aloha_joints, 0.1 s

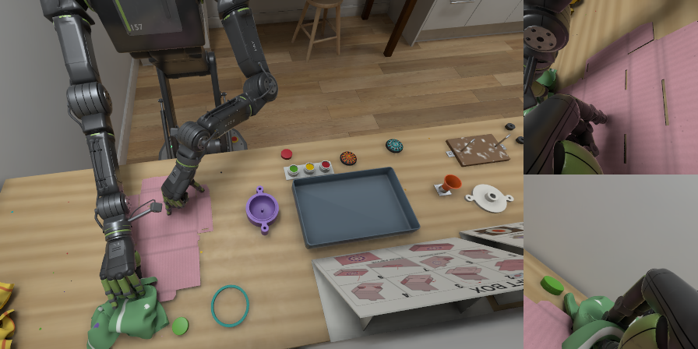R joints 59 -8 -9 11 1 8 2, 789 -80 36, 65 11 -76, 74 13 66, 1, tips 16 33 123, 21 49 125, 5 48 126, -12 47 122, -28 88 110. L joints 42 17 -50 87 37 -64 -15, 546 25 14, 20 13 -97, -53 85 1, 71, tips 15 12 123, 15 -104 124, 6 -44 74, -10 -40 66, -21 -39 60. Torso joints 370. Base. Camera 920 207 749, -51 7 -86, 14 99 0
[0.736, 0.300, -0.874, 1.518, 0.648, -1.123, -0.257, 0.74, 0.015, 0.012, 0.123, 0.015, -0.104, 0.124, 0.006, -0.044, 0.074, -0.010, -0.040, 0.066, -0.021, -0.039, 0.060, 1.032, -0.132, -0.149, 0.195, 0.021, 0.132, 0.039, 0.01, 0.016, 0.033, 0.123, 0.021, 0.049, 0.125, 0.005, 0.048, 0.126, -0.012, 0.047, 0.122, -0.028, 0.088, 0.110, 0.370, 0.000, 0.000, 0.000]

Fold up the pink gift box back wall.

[0.726, 0.298, -0.878, 1.501, 0.643, -1.102, -0.264, 0.74, 0.015, 0.011, 0.124, 0.015, -0.106, 0.124, 0.006, -0.044, 0.074, -0.010, -0.040, 0.066, -0.021, -0.039, 0.060, 1.052, -0.134, -0.150, 0.153, 0.022, 0.154, 0.042, 0.00, 0.019, 0.066, 0.108, 0.019, 0.027, 0.114, 0.005, 0.037, 0.119, -0.012, 0.047, 0.122, -0.028, 0.089, 0.110, 0.370, 0.000, 0.000, 0.000]
